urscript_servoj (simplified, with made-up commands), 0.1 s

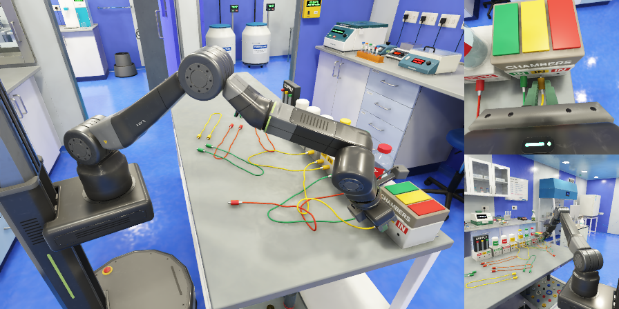R joints 42 66 39 23 48 -42, 660 -541 38, 54 -10 -83, -19 -98 0, 13. Torso joints 469. Base. Camera 126 -812 547, 37 77 -53, 90 -44 -2
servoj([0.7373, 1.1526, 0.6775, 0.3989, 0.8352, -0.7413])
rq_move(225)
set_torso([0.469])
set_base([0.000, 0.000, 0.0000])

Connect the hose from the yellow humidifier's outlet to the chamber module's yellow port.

servoj([0.7327, 1.1683, 0.6483, 0.4073, 0.8284, -0.7399])
rq_move(255)
set_base([0.000, 0.000, -0.0001])
